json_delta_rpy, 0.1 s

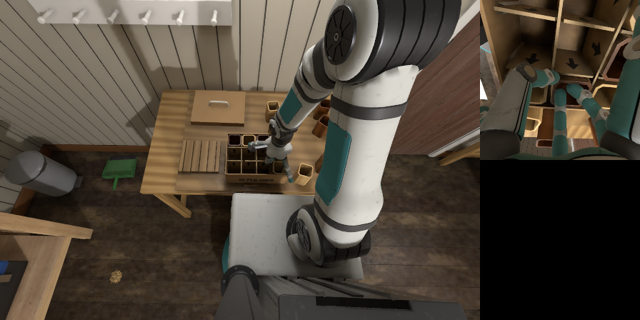R 385 58 119, 5 -5 -100, 72 -69 7, 18, tips 0 -15 144, 111 -36 131, 10 15 146, -10 15 146, -114 -36 129. Base. Camera 2 189 903, 42 2 -91, 4 -100 0

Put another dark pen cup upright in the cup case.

{"arm": {"position": {"x": 0.5, "y": -0.5, "z": 0.0}, "grip": 0.25, "thumb": {"thumb_x": 0.0, "thumb_y": -2.4, "thumb_z": 0.7}}}
